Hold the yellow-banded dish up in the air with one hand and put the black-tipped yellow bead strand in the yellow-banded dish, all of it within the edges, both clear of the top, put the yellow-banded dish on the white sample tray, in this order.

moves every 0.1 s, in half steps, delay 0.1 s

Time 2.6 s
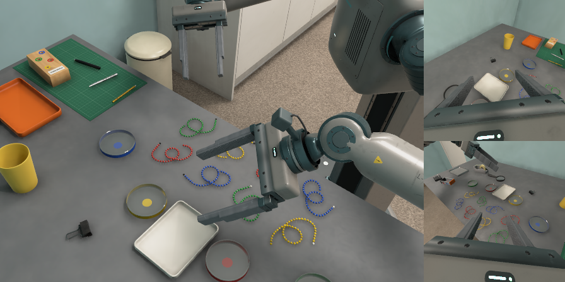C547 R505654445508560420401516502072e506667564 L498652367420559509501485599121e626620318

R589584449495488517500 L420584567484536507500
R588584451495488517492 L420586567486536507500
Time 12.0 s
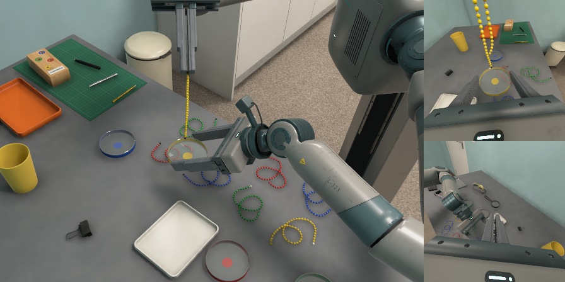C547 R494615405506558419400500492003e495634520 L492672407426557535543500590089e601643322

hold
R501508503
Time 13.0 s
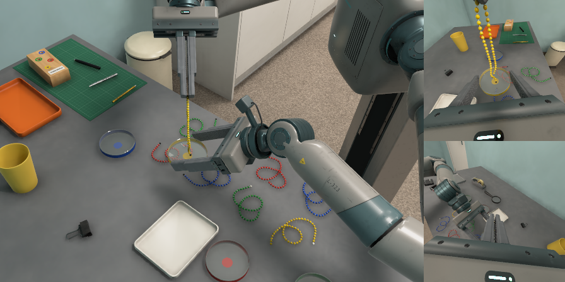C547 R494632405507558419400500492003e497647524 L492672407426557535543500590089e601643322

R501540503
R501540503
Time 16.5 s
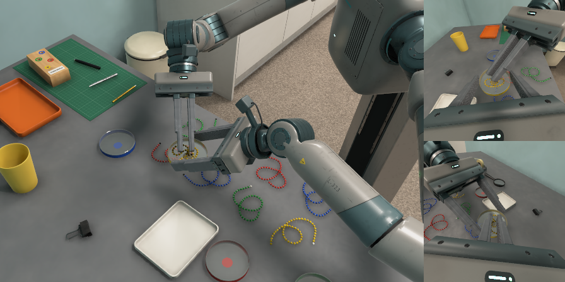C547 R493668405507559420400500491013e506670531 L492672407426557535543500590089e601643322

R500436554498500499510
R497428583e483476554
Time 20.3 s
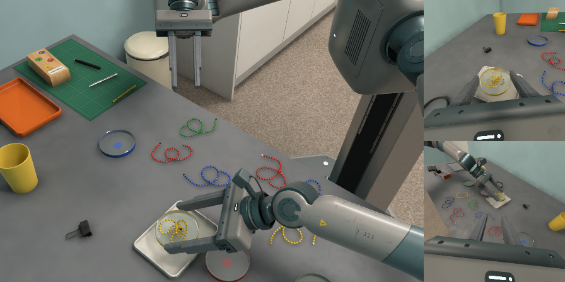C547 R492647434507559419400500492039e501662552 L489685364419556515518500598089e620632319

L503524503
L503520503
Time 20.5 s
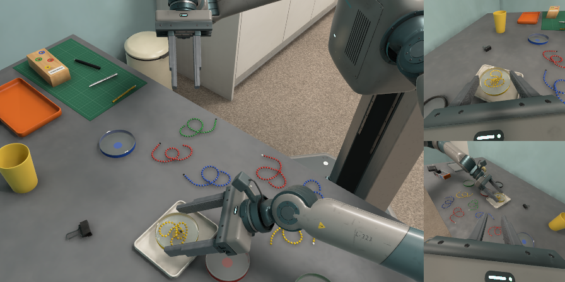C547 R492647434507559419400500492039e501662552 L489687364419556515518500598089e619633319

L501514503
L501508503
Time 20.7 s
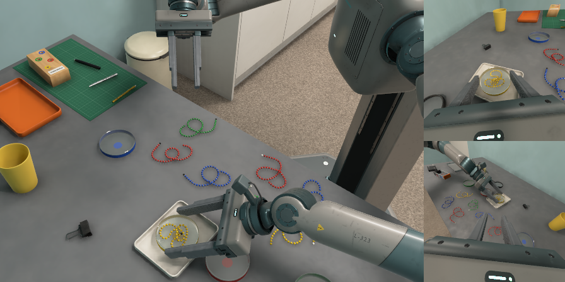C547 R492647434507559419400500492039e501662552 L489689364419556515518500598089e619634319

hold
hold
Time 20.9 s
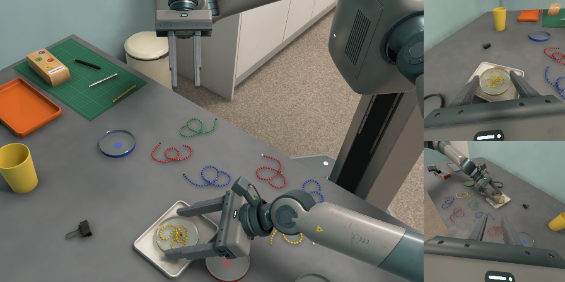C547 R492647434507559419400500492039e501662552 L489690364419556515518500598089e619634319

hold
L502500501500500500510
L502500501500500500508
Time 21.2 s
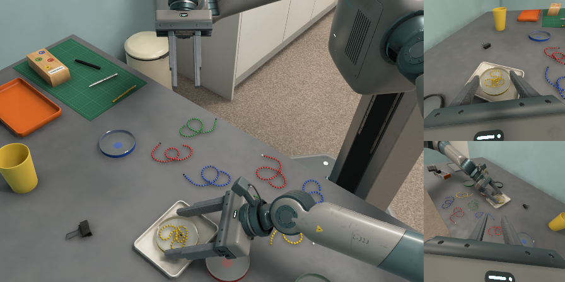C547 R492647434507559419400500492039e501662552 L489690364419556515518500598089e619634319

hold
hold
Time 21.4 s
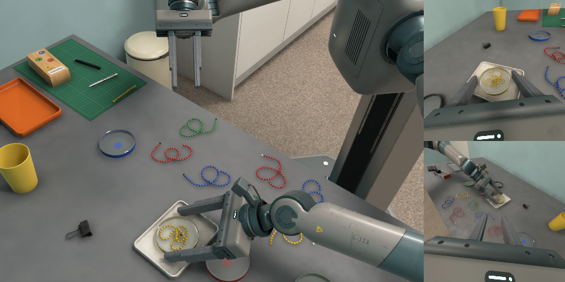C547 R492647434507559419400500492039e501662552 L489690364419556515518500598097e619634319

R501496503 L503492503
L503482503
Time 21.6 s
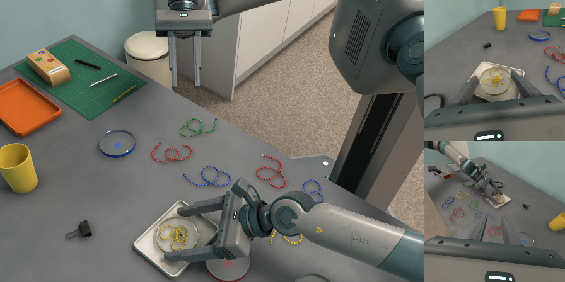C547 R492647434507559419400500492039e501662552 L489690364419556515518500598097e619634319

L503464503
L504444501
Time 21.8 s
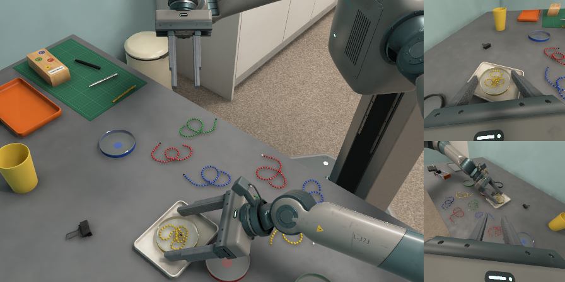C547 R492647434507559419400500492039e501662552 L489688364419556515518500598097e619633319

L515426500500500500510
L534412496
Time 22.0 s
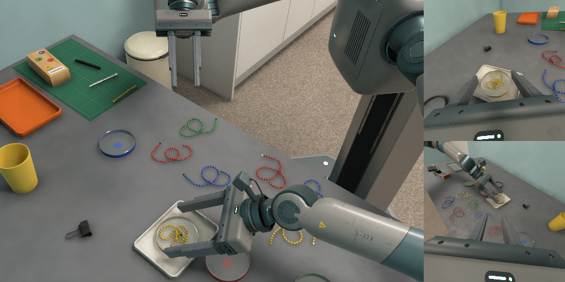C547 R492647434507559419400500492039e501662552 L489683364419556515518500598102e620631319

L550402492500500500514
L559402491
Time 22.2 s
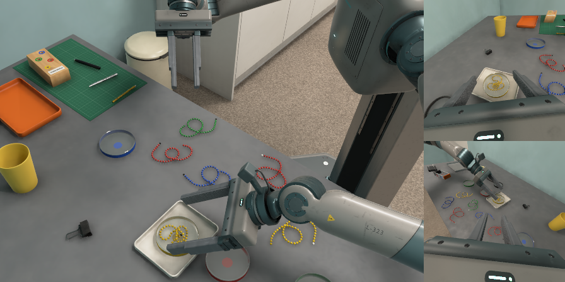C547 R492647434507559419400500492039e501662552 L493675363419556515517500598116e624625318

L556414494500502500504
L545436496
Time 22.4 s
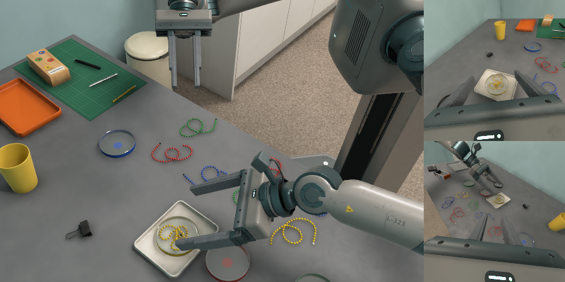C547 R492647434507559419400500492039e501662552 L498668363419556515518500598120e630619318

L527458498
L515478500500500500500
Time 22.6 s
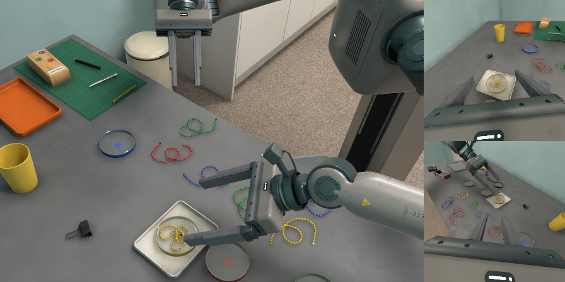C547 R492647434507559419400500492039e501662552 L500663362419556515518500598120e633615319

hold
hold
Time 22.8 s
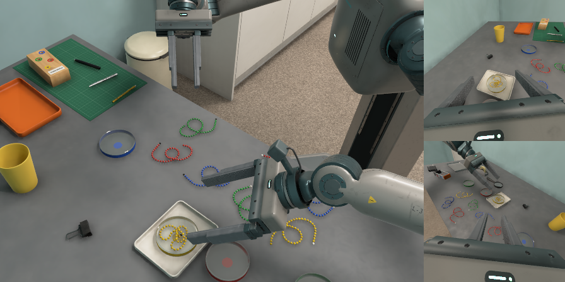C547 R492647434507559419400500492039e501662552 L501663362419556515518500598120e634614319

hold
hold
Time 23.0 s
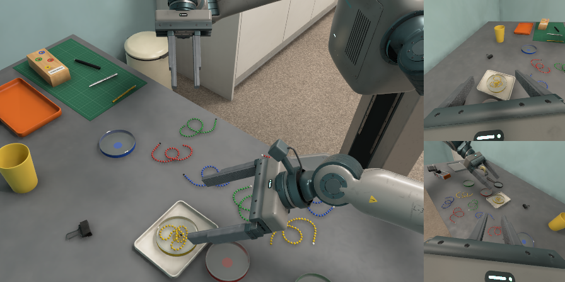C547 R492647434507559419400500492039e501662552 L501663362419556515518500598120e634614319

L501498503
hold
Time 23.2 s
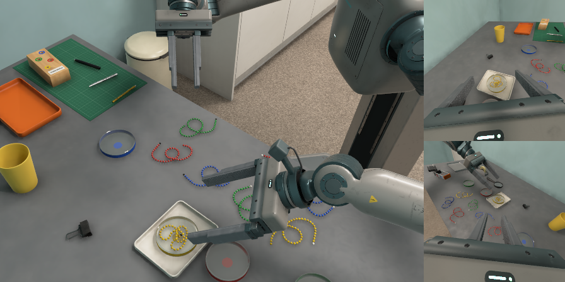C547 R492647434507559419400500492039e501662552 L501662362419556515518500598120e634614319

hold
hold
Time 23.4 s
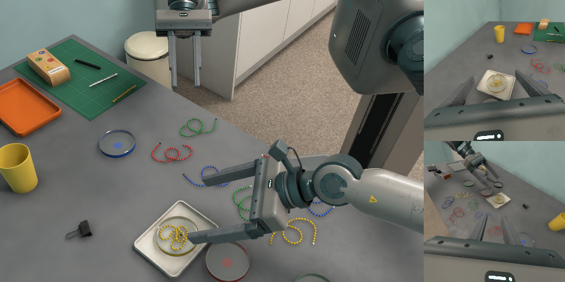C547 R492647434507559419400500492039e501662552 L501663362419556515518500598120e634614319

hold
hold
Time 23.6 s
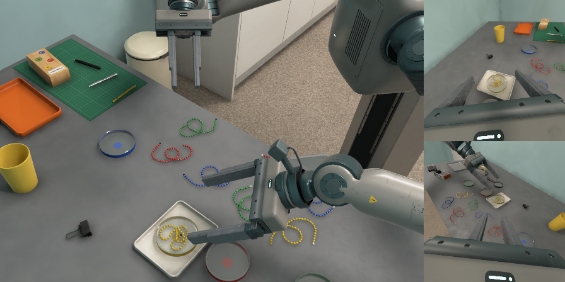C547 R492647434507559419400500492039e501662552 L501663362419556515518500598120e634614319

done
